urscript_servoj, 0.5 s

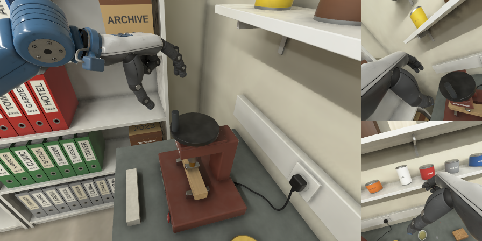R joints 97 28 -70 132 39 -96 134, 633 87 579, 47 64 -60, 87 -43 23, 136, tips 21 -15 175, 30 148 177, 6 149 178, -18 150 173, -40 147 146. L joints -31 67 54 112 44 -60 37, 610 801 384, 41 18 -89, -75 -48 -45, 106, tips 22 -4 177, 33 -130 178, 9 -131 178, -14 -57 94, -31 -56 85. Torso joints 478. Camera 544 344 612, 19 78 -60, 97 -24 0
servoj([1.6907, 0.4859, -1.2267, 2.3060, 0.6865, -1.6745, 2.3303]) # right
rq_move(0) # right
set_thumb([0.021, -0.015, 0.175]) # right
set_index([0.030, 0.148, 0.177]) # right
set_middle([0.006, 0.149, 0.178]) # right
set_ring([-0.018, 0.150, 0.173]) # right
set_little([-0.040, 0.147, 0.146]) # right
servoj([-0.5393, 1.1637, 0.9395, 1.9495, 0.7751, -1.0523, 0.6504]) # left
rq_move(57) # left
set_thumb([0.022, -0.004, 0.177]) # left
set_index([0.033, -0.130, 0.178]) # left
set_middle([0.009, -0.131, 0.178]) # left
set_ring([-0.014, -0.057, 0.094]) # left
set_little([-0.031, -0.056, 0.085]) # left
set_torso([0.478])

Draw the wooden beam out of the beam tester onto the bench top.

servoj([1.6901, 0.4883, -1.2259, 2.3062, 0.6874, -1.6729, 2.3289]) # right
servoj([-0.5224, 1.2450, 0.9102, 1.5215, 1.4485, -0.9407, 0.0594]) # left
rq_move(129) # left
set_thumb([0.022, -0.024, 0.177]) # left
set_index([0.034, -0.109, 0.178]) # left
set_middle([0.009, -0.110, 0.178]) # left
set_little([-0.030, -0.056, 0.085]) # left
